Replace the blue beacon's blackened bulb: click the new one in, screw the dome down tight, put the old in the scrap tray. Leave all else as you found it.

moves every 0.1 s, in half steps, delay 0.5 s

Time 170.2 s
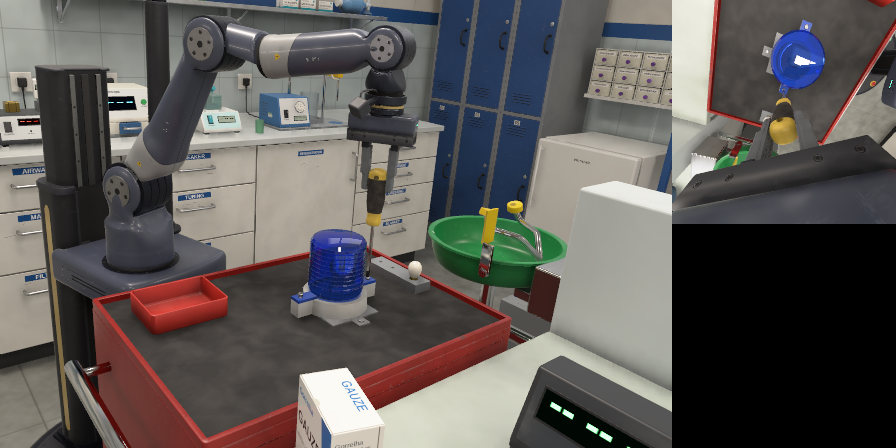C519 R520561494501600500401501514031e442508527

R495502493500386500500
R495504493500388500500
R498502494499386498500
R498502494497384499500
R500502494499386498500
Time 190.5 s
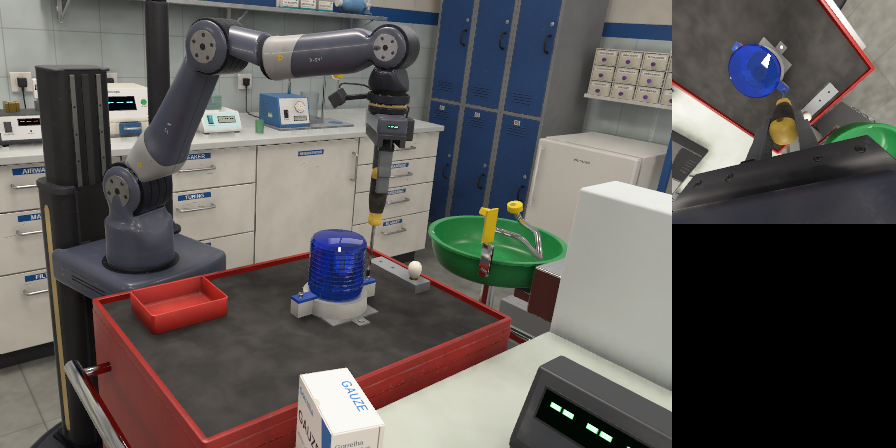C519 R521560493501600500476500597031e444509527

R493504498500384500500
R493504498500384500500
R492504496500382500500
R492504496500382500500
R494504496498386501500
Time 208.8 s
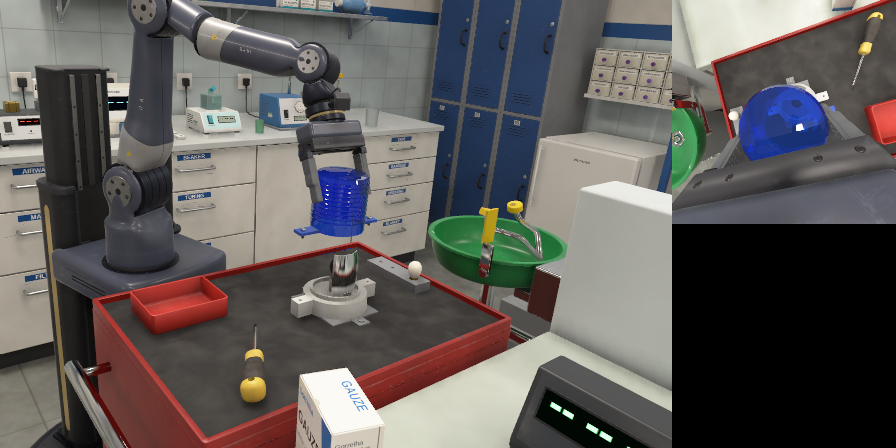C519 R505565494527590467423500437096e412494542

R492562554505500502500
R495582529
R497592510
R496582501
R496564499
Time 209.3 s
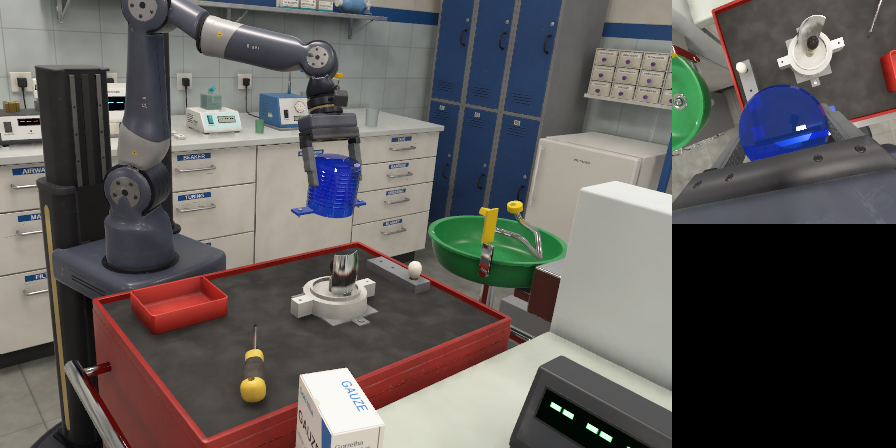C519 R502567522522593472423499437096e408493547

R497544499
R497530499
R498514501
R497504499500500500514
hold
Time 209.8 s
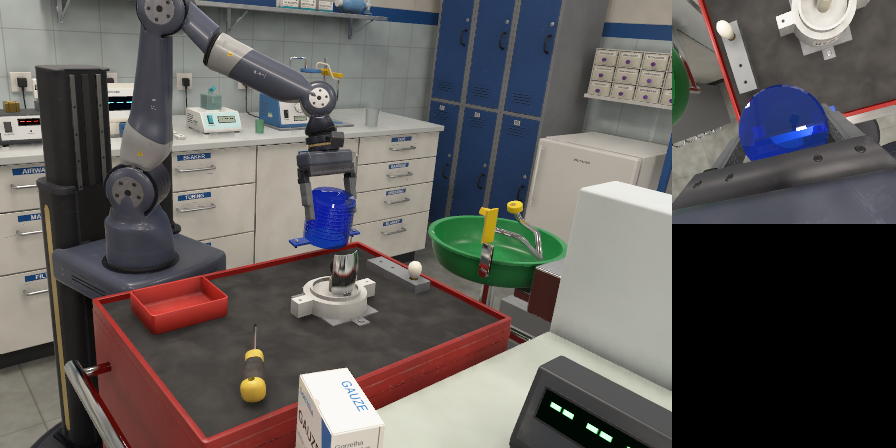C519 R502589532520595475423500437096e415494548

hold
hold
hold
hold
R500466500
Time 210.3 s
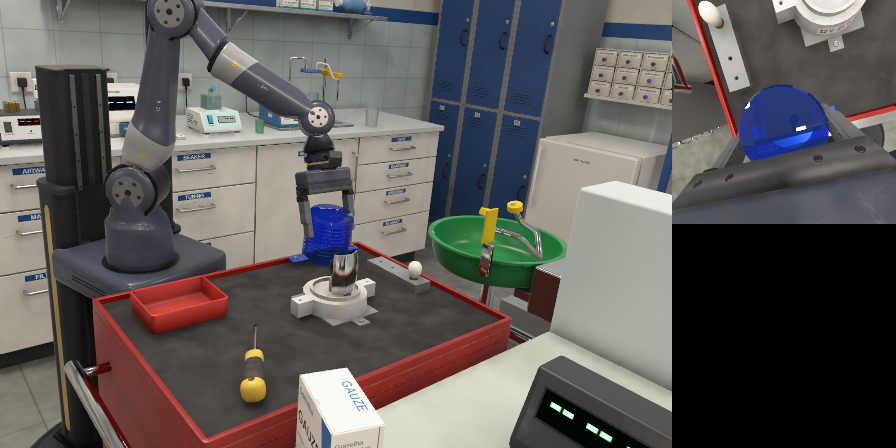C519 R501597532520595475423500437096e419495548

R501432497
R500414489
R500418475499498498500
R503446444496494495500
R505476411494492494460
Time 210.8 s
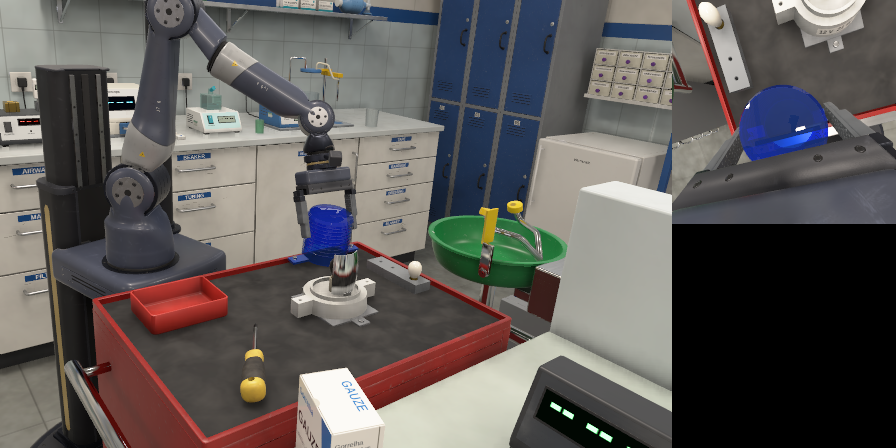C519 R501596532520595475423500437110e418495548

R505496394493492492460
R505502388492490490460
R506502385490490491460
R505502388490490491460
R506506396490492491463
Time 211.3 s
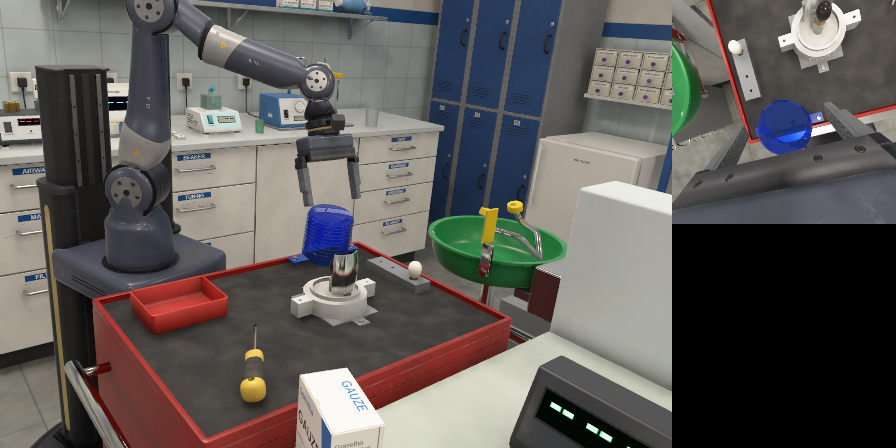C519 R502578526523594474424500435110e410494547

R505512413493494492500
R506526440494496496500
R507538466
R507550483
R507556489
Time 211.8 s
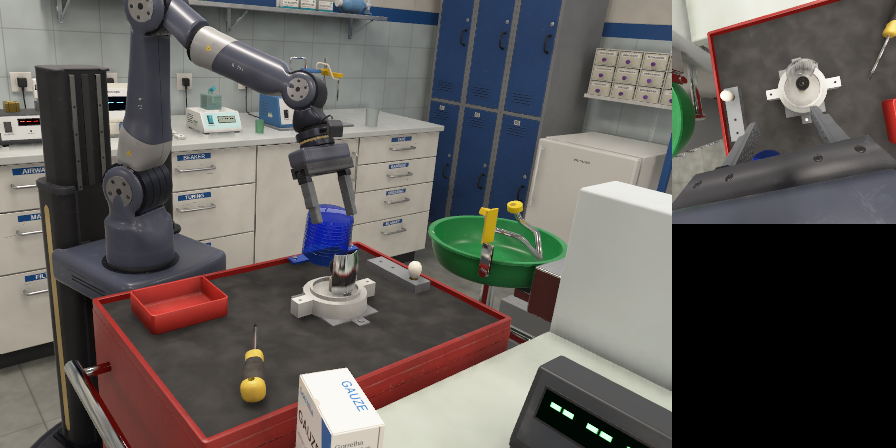C519 R503577499531590470430501429075e411494542

R506554494
R507544495499500498478
R501524497
R497508499
hold
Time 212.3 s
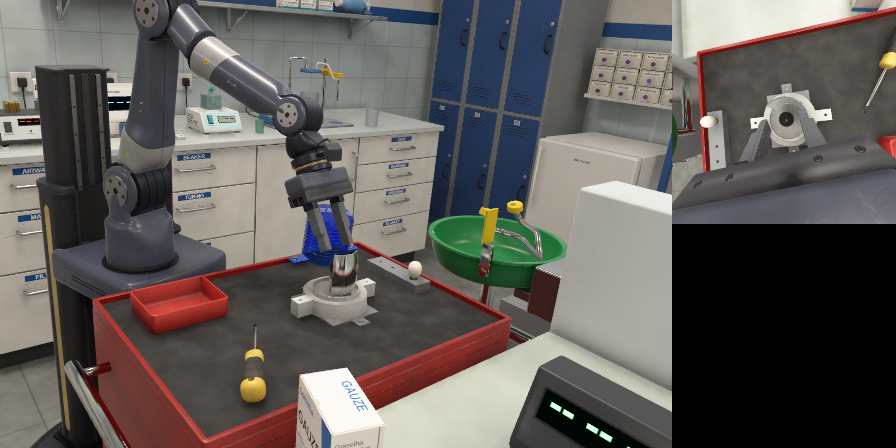C519 R505584482536587467433500426042e418496536

hold
R497498499500500500493
hold
hold
R497486499
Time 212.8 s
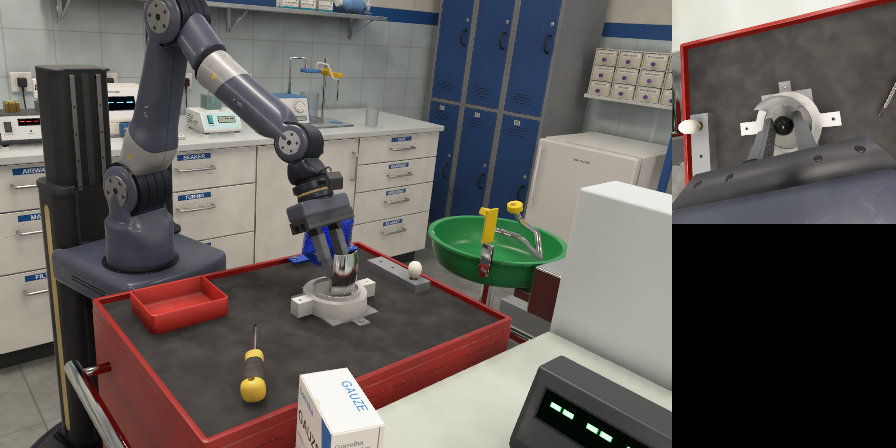C519 R507595480537587467433500426025e423498533

R497474499
R497460499
R497462499
R499458498
R500456500
R498472501
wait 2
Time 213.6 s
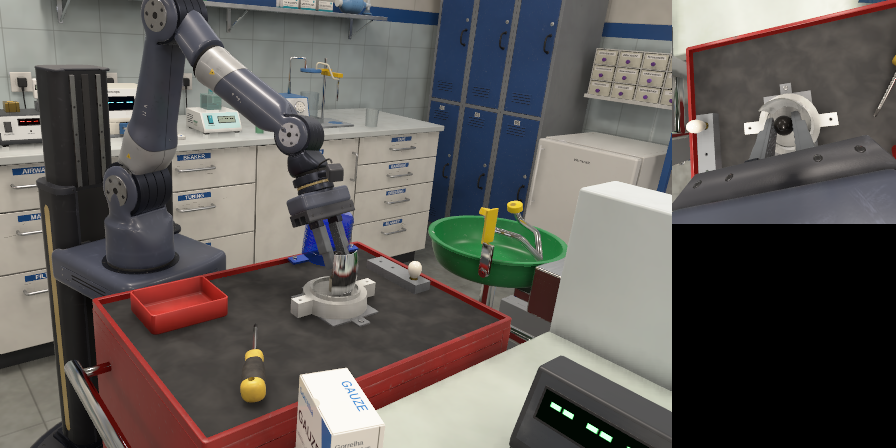C519 R506592480537587467433500426024e421497534

R486482496500502500500
R467470491500504500500
R436484480500510500500
R408510475501514502500
R396520471501516502500
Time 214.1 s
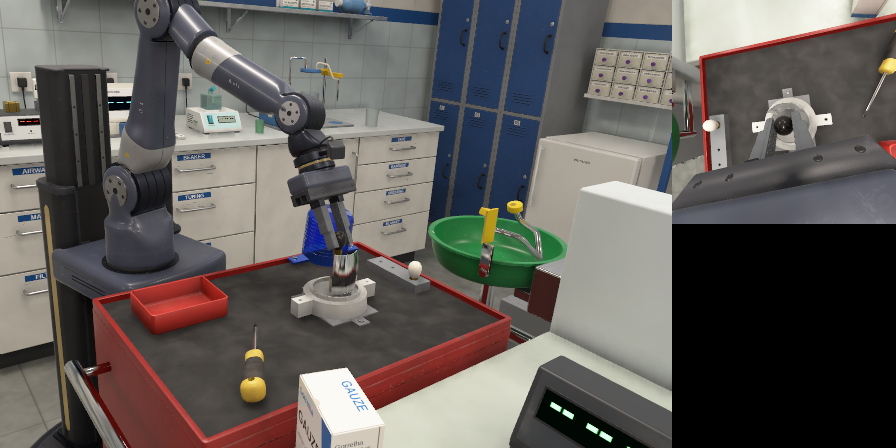C519 R506583480537587467433500426024e418496536

R394522470501516502500
R396522471500516500500
R394522472500516500500
R392522470500518500500
R396522471500518500500
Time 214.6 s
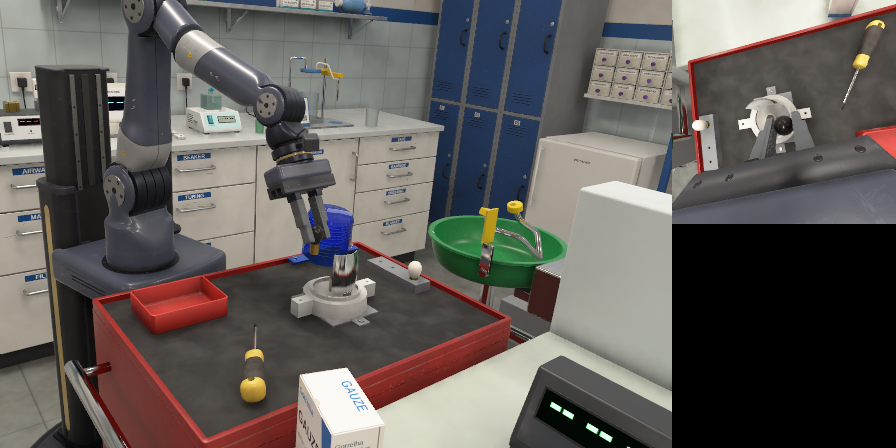C519 R494581476534587465428500430024e410494539

R403520473499516503500
R410518475499514503500
R427516479498512501500
R448512485500508500500
R473506490500504500500
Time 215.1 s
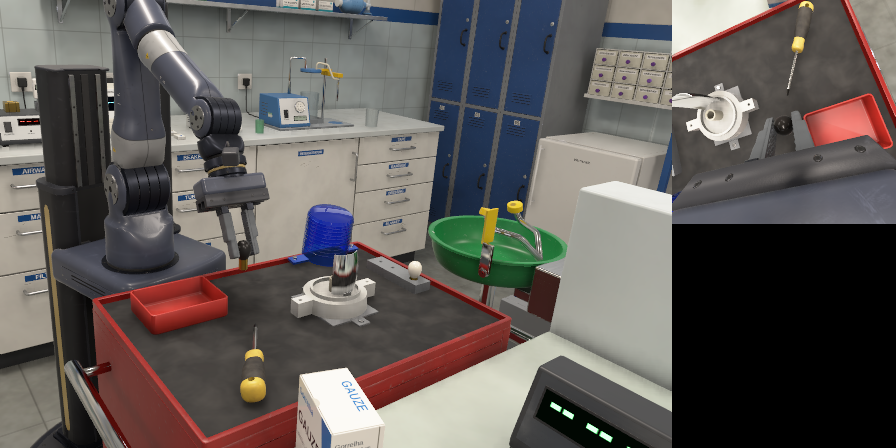C519 R464587468529587460418501442024e399493545

hold
hold
R500498500
R498502501
R497522497
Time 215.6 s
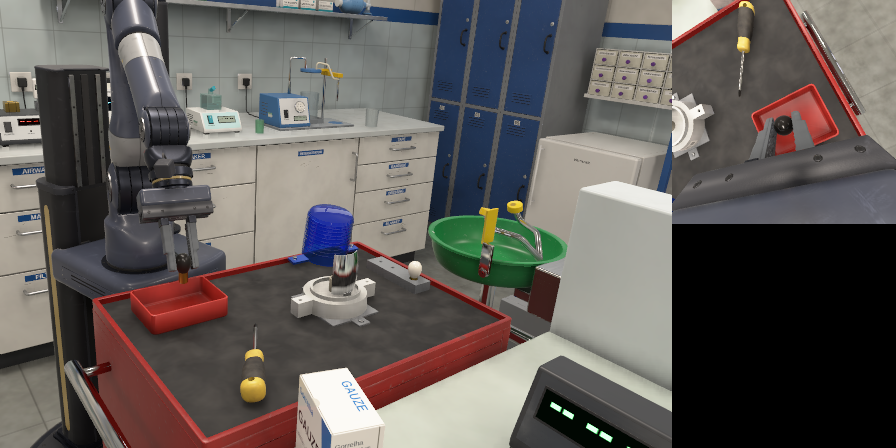C519 R443592463524587457412500452024e396492549

R494542496
R494546496
R497540499
R500530500
R500520500
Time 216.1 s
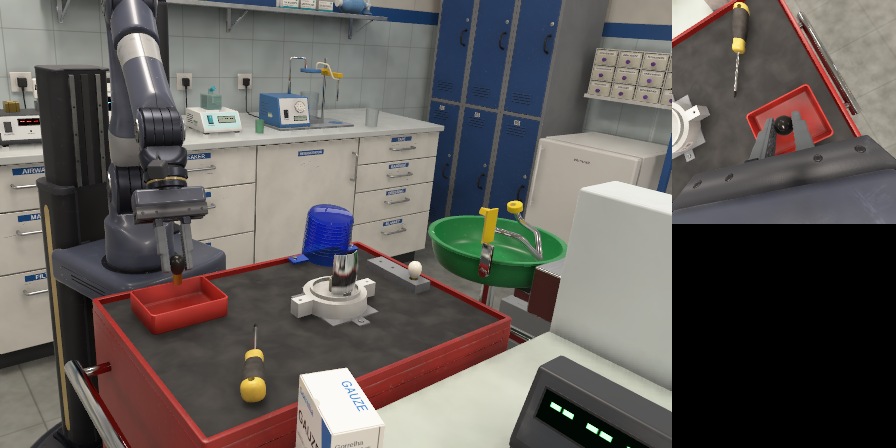C519 R442592462523587456412500453024e396492549

R498510501
R498502501500500500518
hold
hold
R500500500
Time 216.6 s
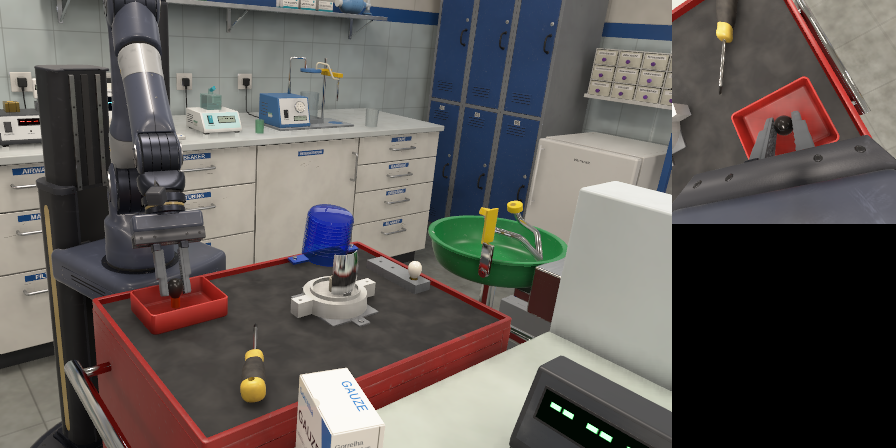C519 R441603462524587456412500453024e400493541

hold
hold
hold
hold
R500500500
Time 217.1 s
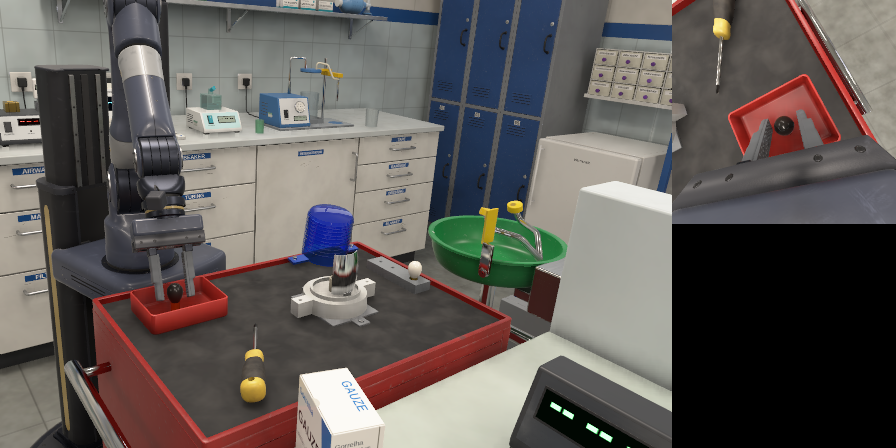C519 R441604462523587456412500453042e400493540

R502500499
hold
hold
hold
R501464502
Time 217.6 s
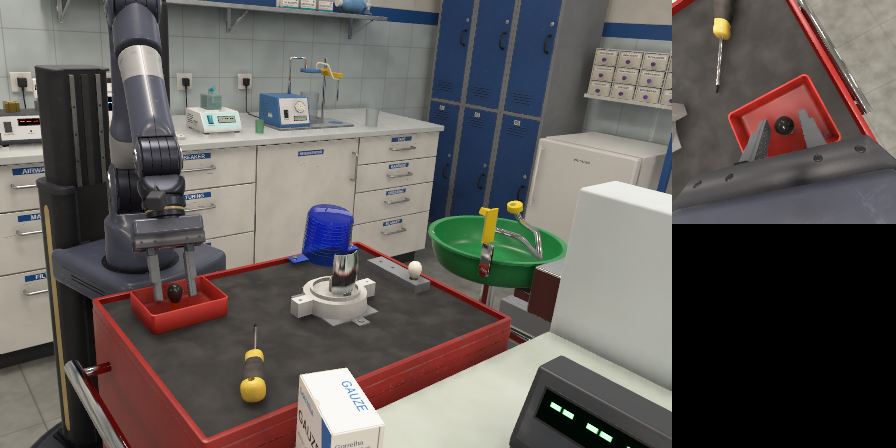C519 R441604462523587456412500453042e400493540

R510432505501498502500
R543442519501486504500
R578472534505474507503
R601490545505468509500
R611498550507466508500
R611500550506464506500
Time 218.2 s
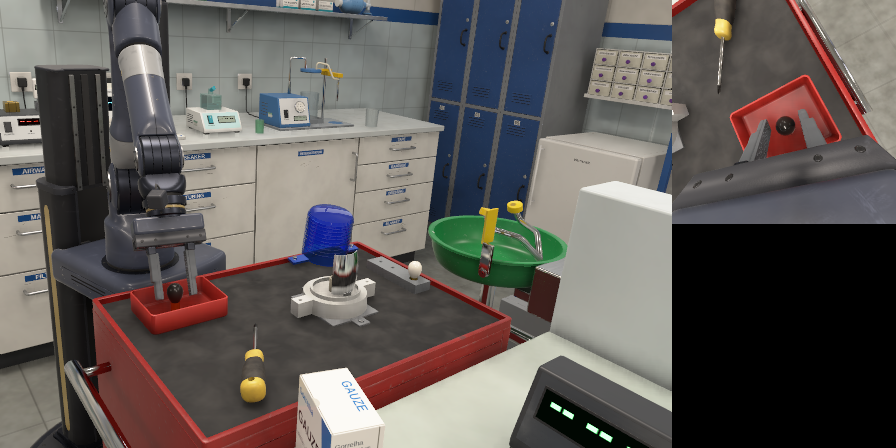C519 R441604462523587457412500453042e399493542

R614502551506462504500
R614502551506462504500
R612500552505462502500
R612500552504462501500
R614500551504462501500
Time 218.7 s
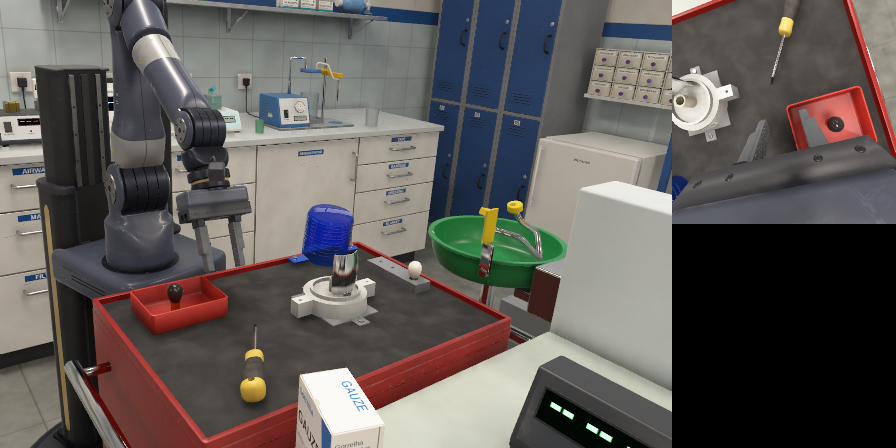C519 R462593471526590465425497434045e400493543

R614500551504462501500
R614500551504462499500
R611500550503464497500
R611500550502464495500
R606500547502464495500
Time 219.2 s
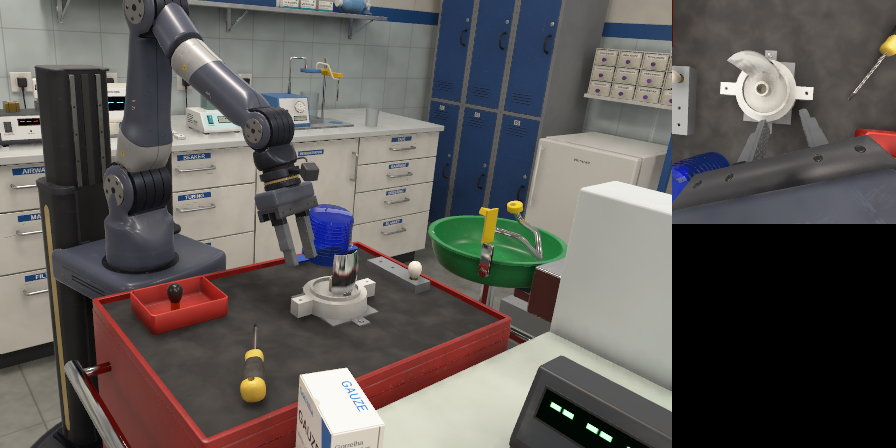C519 R493593485532592479452497412045e414495536

R596498544501466496500
R578498536501474496500
R557498524501482496500
R530498513501490496500
R508498504501496497500
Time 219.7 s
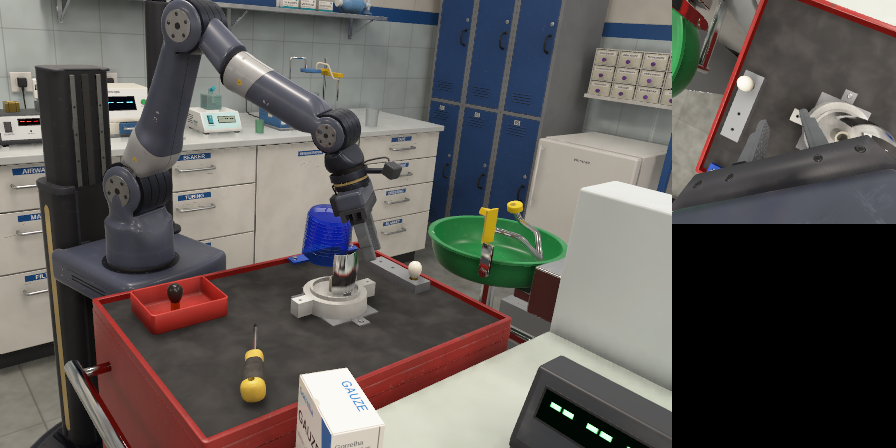C519 R525593499537593494485499401045e433502532

hold
hold
hold
hold
hold
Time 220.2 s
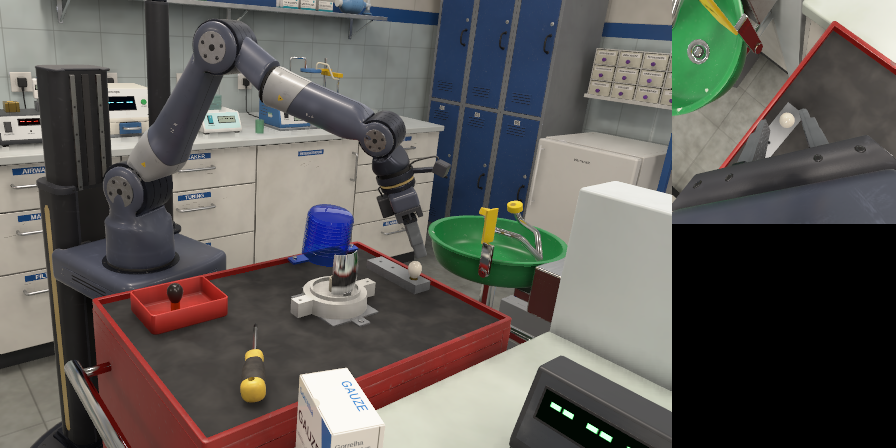C519 R544593507540592503507500400045e446509531

hold
hold
R496498499
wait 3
R497524499
R497550499
R497556499
R497544499500500500475
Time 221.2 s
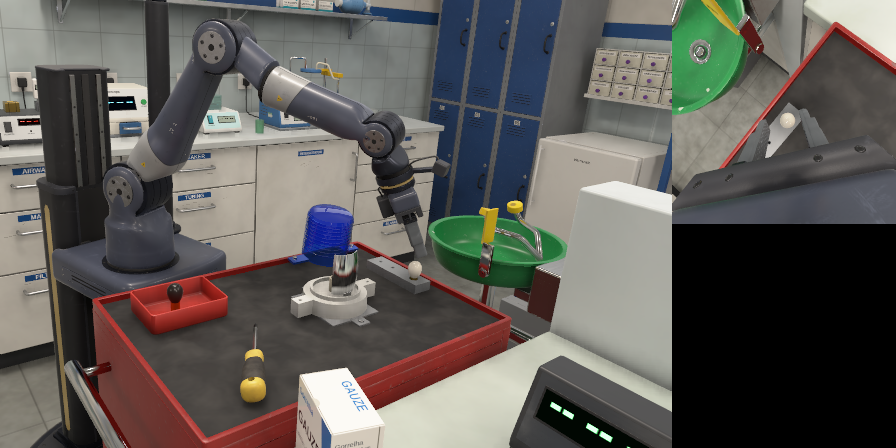C519 R544592507540592503508500400045e445509531

R498522501
R498506501
hold
hold
hold
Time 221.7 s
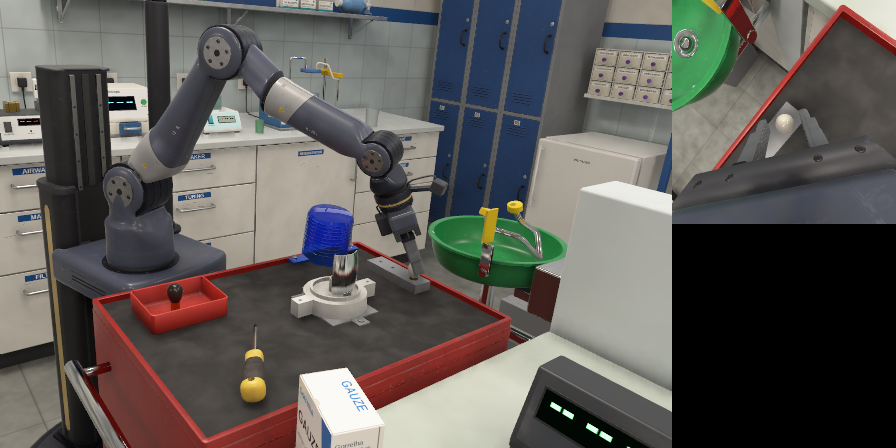C519 R544602507540592503508500400045e448511530

R497498499500500500493
R497498499500500500504
hold
R498498501
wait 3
R496466499
R489438493500506500500
R462438475501524502500
R433456456501542504500
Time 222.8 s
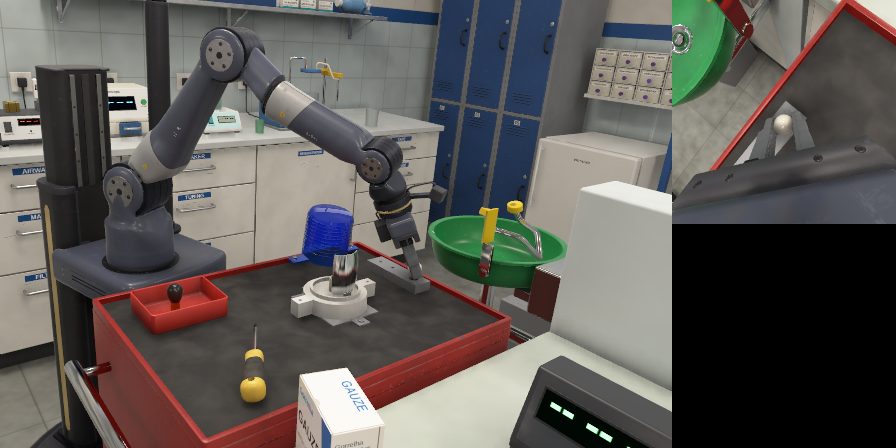C519 R544604507540592503508500400024e449512529

R414468443499554504500
R406474440499558503500
R404478439498558501500
R406480440497554499500
R412484442497548499500
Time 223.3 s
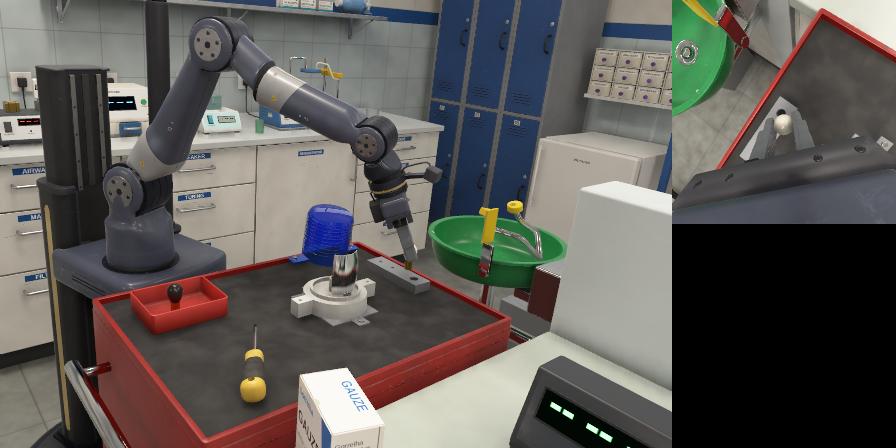C519 R540595505540592500500500400024e444508531

R428490451497540497500
R458506464499526498500
R485518476500512500500
R499514485
hold
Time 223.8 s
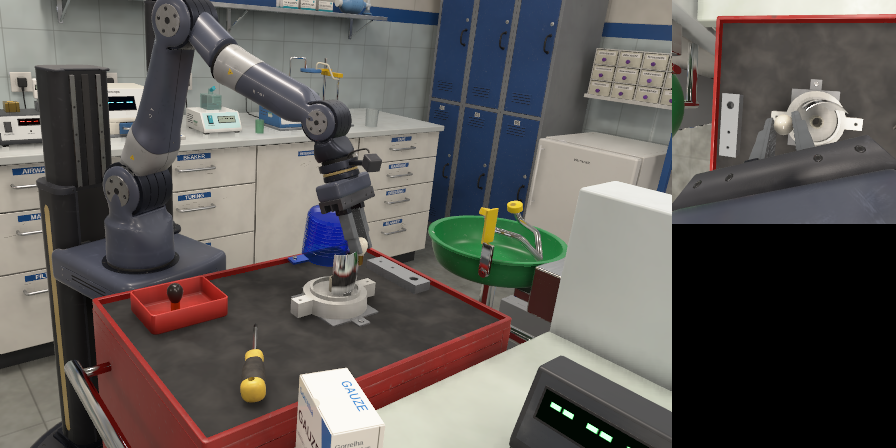C519 R516588489534592481450500413024e427499533

R498500501499500498500
hold
R498500501500500500500
hold
hold
